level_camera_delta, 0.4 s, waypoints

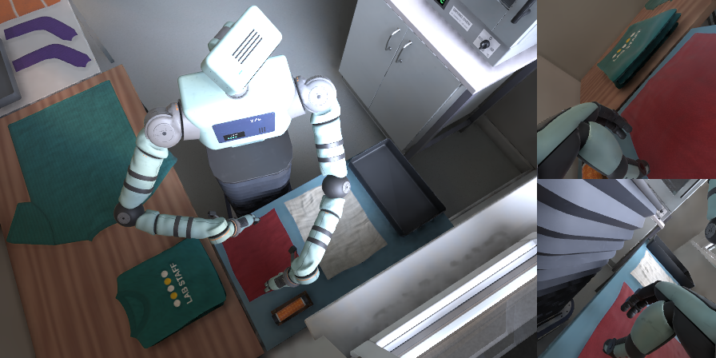R -118 1208 245, 0 100 0, 89 0 46, 42, tips 13 12 105, 18 67 106, 4 66 105. L -7 1207 33, 0 100 0, 89 0 46, 42, tips 13 -12 105, 18 -67 106, 4 -67 105. Base. Camera 1258, -3 94 34, 100 3 0

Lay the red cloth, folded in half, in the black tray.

R501538499500500500501t500500500i500500500m500500500 L501538500500500500501t500500500i500500500m500500500 B500500500
